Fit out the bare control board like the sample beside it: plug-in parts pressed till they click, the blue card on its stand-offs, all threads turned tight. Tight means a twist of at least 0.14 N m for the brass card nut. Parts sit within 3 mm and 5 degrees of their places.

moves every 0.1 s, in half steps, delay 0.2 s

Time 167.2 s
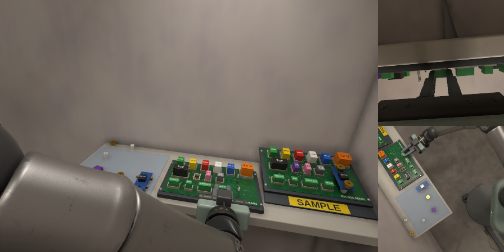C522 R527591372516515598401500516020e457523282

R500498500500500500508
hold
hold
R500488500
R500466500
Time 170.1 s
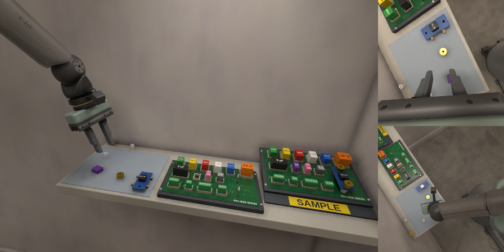C522 R440577395531595498451514414032e383463338

R490536504
R499520499
hold
R500500500
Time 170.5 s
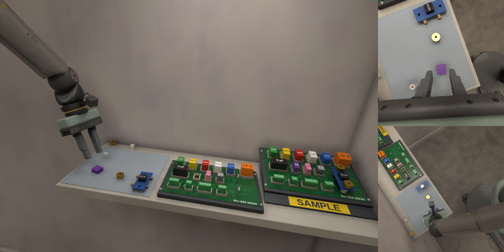C522 R432586397533593485458500409032e382468348

hold
R500502500
R500514500
R501528501
R500536503500498500500
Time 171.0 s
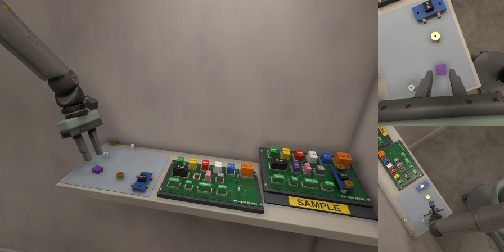C522 R432587397533593485458500409032e382468349

R500536500
R500530500
R499522499
R499512499
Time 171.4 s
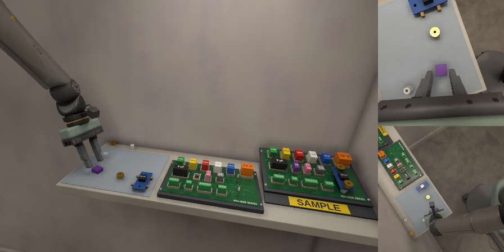C522 R432594397533593485459500409032e383472353

hold
hold
R500500500500500500467
hold
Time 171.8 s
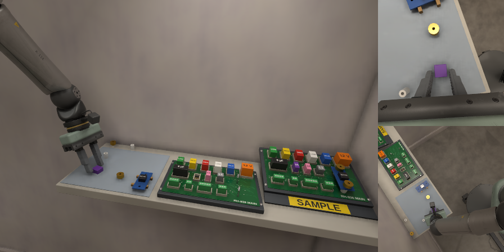C522 R432597397533593485459500409032e383473355

hold
hold
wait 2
R503482500508504506500
R506466500521508510500
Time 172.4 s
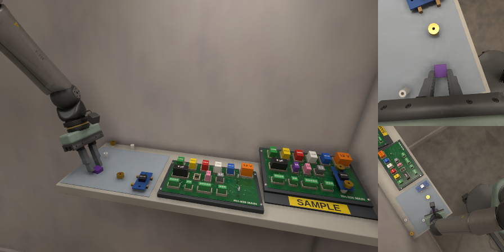C522 R432597397533593486459500409022e383473355

R507474496539516520500
R509488497552524531500
R513494499550522529500e556480429
R513496499542518526500e553490440
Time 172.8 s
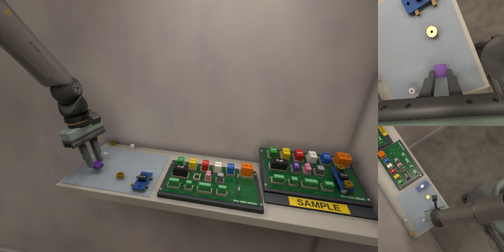C522 R433592397521598504450514415022e387468346

R510496499538518528500e558498442
R510496496538518528500e568504437
R509498497536516529500e577512433
R508498500535514530500e580520433
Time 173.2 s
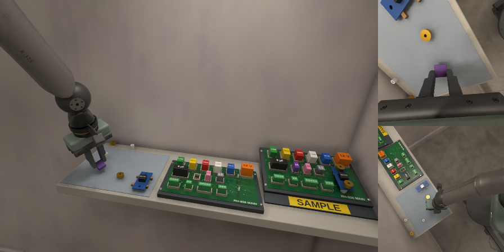C522 R436591396503594533433527430022e399465332

R510498499536514535500e582528432
R511496497543518545500e599548418
R513494499551520553500e612568409
R516492499553518557500e610586413
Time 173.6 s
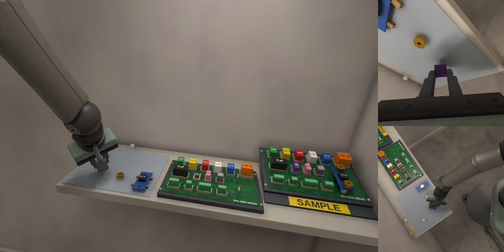C522 R437591395487580558419525447022e416469317

R516494499547514555500e596592429
R511502497536508543500
R506506497524504527500
R501506499510502513500
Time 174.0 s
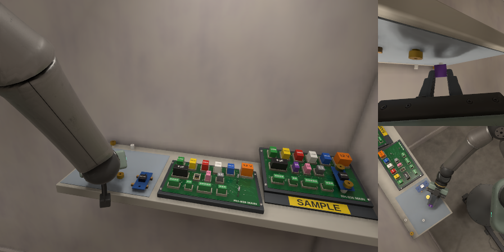C522 R441589395470545584407505464022e438486299

R500502500501500504500
hold
hold
R500516500
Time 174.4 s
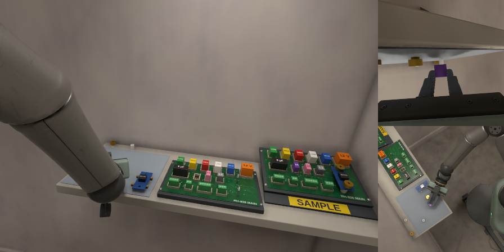C522 R441590395467536588406499465022e445494295

R499528499
R500520500
R500506500499500499500
hold
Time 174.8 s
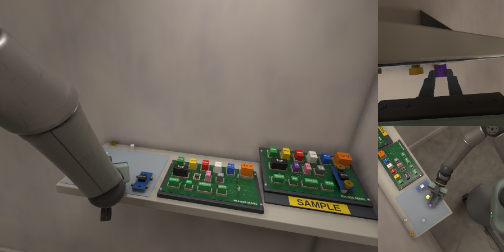C522 R441594395467536587406499465022e447497296

hold
R500502500500500500510
hold
hold
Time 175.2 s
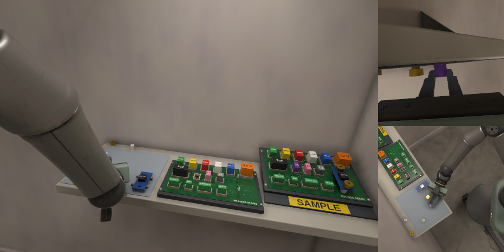C522 R441594395467536587406500465022e447497296

hold
R500488500496500499500
R500470500487500496500
R497468500470500490500
R497480500445500481500
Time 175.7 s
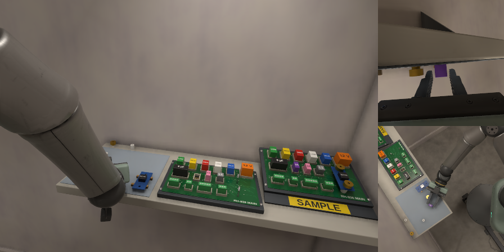C522 R442593395468538587406500465032e446495296

R499490501434498475500
R500494503434500475500e388426594
R501498501438500476500e405454583
R501498501438500476500e421472579
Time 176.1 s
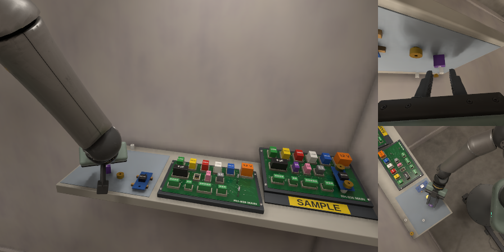C522 R441588395474569567407499465032e426475311

R500498500438500476500e435488577
R503500500441500476500e448500576
R503502500447500479500
R501502499461502485500
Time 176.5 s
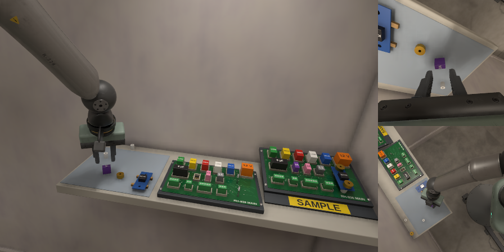C522 R441587395489595528406499465032e408468328

hold
R501500499494500497500
hold
hold
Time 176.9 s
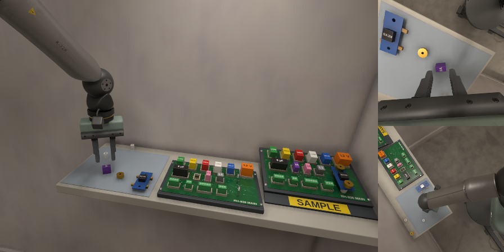C522 R441587395499600501406500466032e401469339

R500520500
R500536500500498500500
R499542501
R499534499
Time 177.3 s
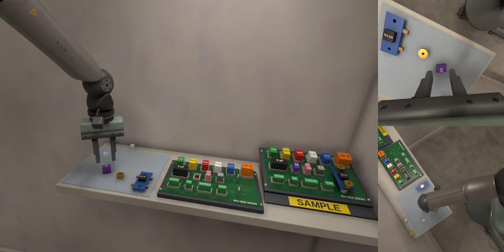C522 R441589395500600500406500466032e402470340

R500520500
R500506500
hold
R500500500500500500467
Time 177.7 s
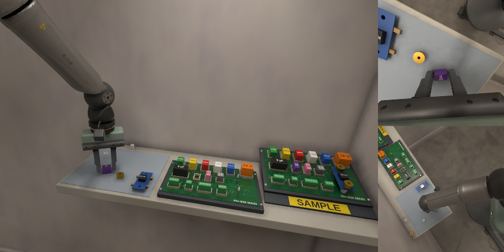C522 R441596395500600500406500465032e404473344

hold
hold
hold
hold
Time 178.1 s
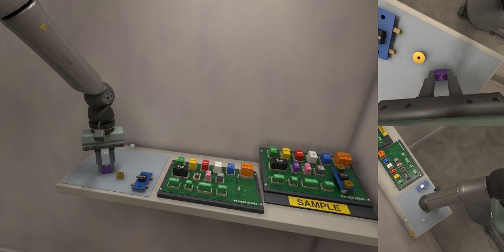C522 R441596395500600500406500465023e404473344

hold
R500478500
R500454500
R504436499500498500500
R513434499499494501500
R548448495499480501500
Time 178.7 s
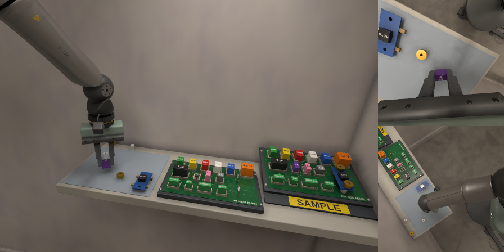C522 R441589395500600500406500465022e402471341

R585470493500464500500
R606490489500454500500e562526490
R612498489500452500500
R615500489500452500500
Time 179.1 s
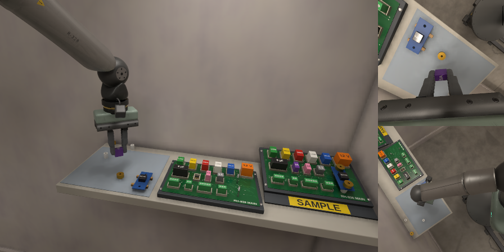C522 R455580394500600500415500447022e404470337

R613502491500450500500
R615500489501450499500
R615500489501450499500
R613500491500450500500
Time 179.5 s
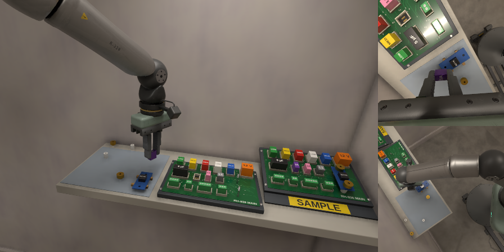C522 R480580391499600499441499419022e420479336

R610506491500452500500
R588522493501462499500
R561538494501474499500
R531542498
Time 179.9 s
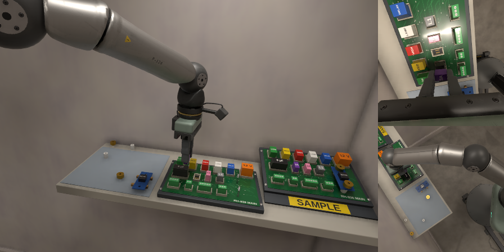C522 R505581389499600499474499403022e435493336

R508538500500496500500
R499520501
hold
hold
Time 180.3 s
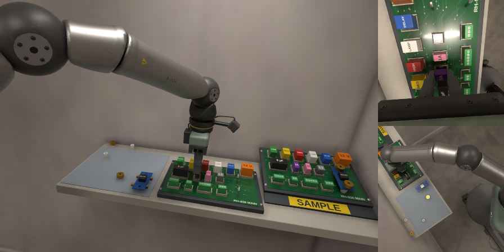C522 R511589388499600500483499401022e442503337

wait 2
R500510500
R499520499501500499500
R500530497
R499532501
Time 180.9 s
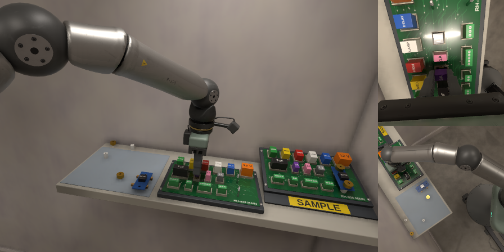C522 R511589388500600500483500401022e442503337

R499540501497500500500
R499542501
R499540501
hold
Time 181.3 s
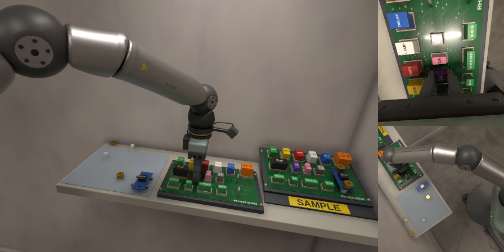C522 R511593388501600500483500401022e442504337

hold
R499520501
R499502501
R499498501
hold
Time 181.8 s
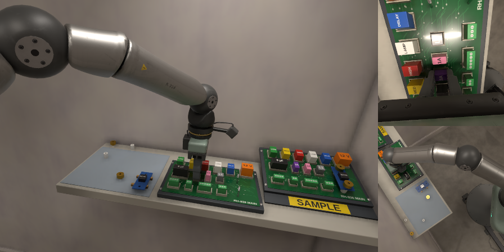C522 R511593388501600500483500401022e442504337

hold
R499498501500500500510
R499498501500500500507
R500498500
hold
R501488499
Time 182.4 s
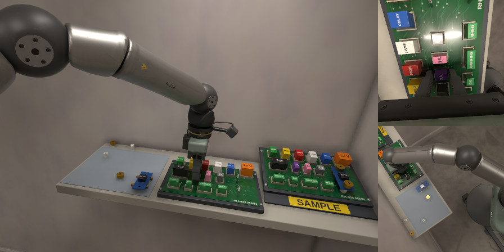C522 R510593388501600500483500401032e442503337

R500468500
R489454508504508501500
R470452526513520502500e482462484
R450462543521532505500
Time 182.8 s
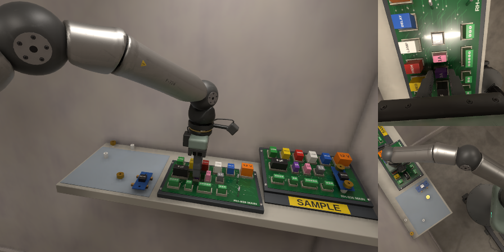C522 R511590388500600500483500401029e441502337

R430482557528542509500
R421496565531548512493
R418498568534550515500
R420498567535550519500
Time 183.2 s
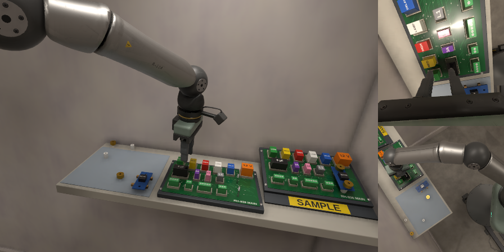C522 R502581395499599512465511407029e436492333

R420498567532548522500
R418498568532546525500
R417496569533544529500
R418496565533542532500e506496477
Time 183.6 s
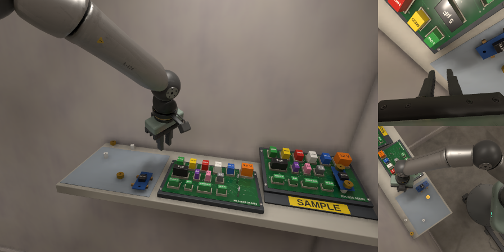C522 R482581412496591540427525436022e429484331

R420498567532540533500e517506475
R421502565531538534500e533522474
R425510561529534536500e553544471
R445518547522524529500e558554474
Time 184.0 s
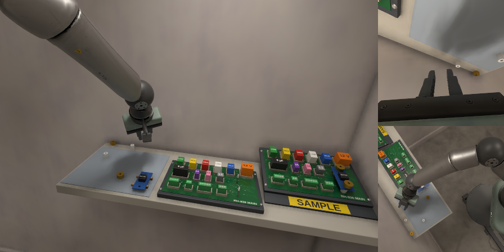C522 R465580426494579561408519466022e430482327

R473526524511512514500e548550484
R491524508504504504500
hold
hold
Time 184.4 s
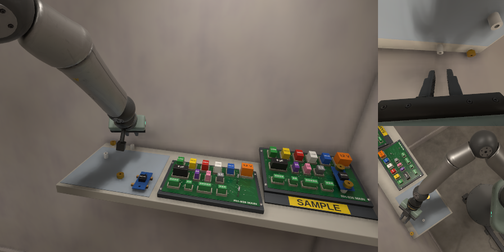C522 R451584437493565576400500491022e440492322

R500500500
hold
R500508500
R501520499
